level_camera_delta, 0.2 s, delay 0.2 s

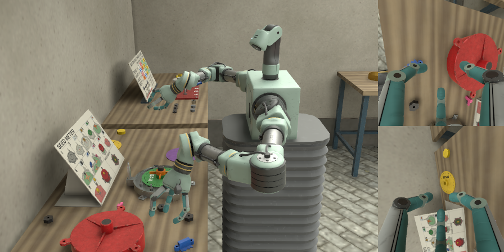R -205 608 1854, -78 57 25, 32 71 -63, 38, tips 0 -27 147, 23 14 146, -23 13 146. L -94 710 1044, -36 91 -21, -79 -42 -45, 70, tips 0 50 147, 34 -20 147, -35 -20 147. Base. Camera 844, -1 37 93, 100 3 0

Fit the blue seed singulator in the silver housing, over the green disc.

R499500500500500500499t500500499i500500500m500500500 L551552495532445470473t500481500i490507500m512507500 B500500500
